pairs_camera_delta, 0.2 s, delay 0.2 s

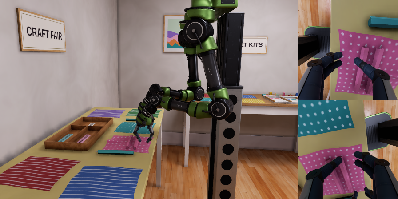R -26 166 1558, -1 98 18, 97 5 -22, 30, tips 0 -24 145, 12 23 147, -12 23 147. L -30 227 1387, -1 98 18, -100 -3 8, 28, tips 0 23 146, 12 -22 147, -12 -22 147. Base. Camera 1326, 1 -98 -18

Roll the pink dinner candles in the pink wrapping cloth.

R: position x=+13 y=+39 z=-37 rotation rx=-0.3 ry=-5.8 rz=-1.5 grip=+1 thumb thumb_x=+0 thumb_y=+0 thumb_z=+0 index index_x=+0 index_y=+1 index_z=+0 middle middle_x=+0 middle_y=+1 middle_z=+0 | L: position x=+3 y=+5 z=-2 rotation rx=-0.1 ry=+0.0 rz=-0.2 grip=-1 thumb thumb_x=+0 thumb_y=-1 thumb_z=+0 index index_x=+0 index_y=+0 index_z=+0 middle middle_x=+0 middle_y=+0 middle_z=+0 | base forward=+0 left=+0 turn_left=+0.0
